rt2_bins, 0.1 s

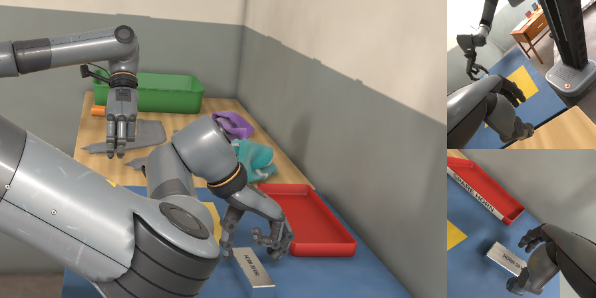R 589 -12 53, 0 0 -100, 99 -12 0, 64, tips 17 7 123, 27 87 125, 6 87 125, -13 40 67. L 452 434 92, -1 -1 -100, 17 99 -1, 44, tips 17 -17 123, 26 -77 124, 6 -77 124, -13 -40 67. Camera 183 -753 494, 39 87 -30, 92 -38 10

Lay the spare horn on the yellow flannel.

0 128 128 122 128 128 128 85 128 128 128 128 128 128 128 128 128 128 128 128 128 128 128 128 128 128 139 128 128 128 128 128 128 128 128 128 128 128 128
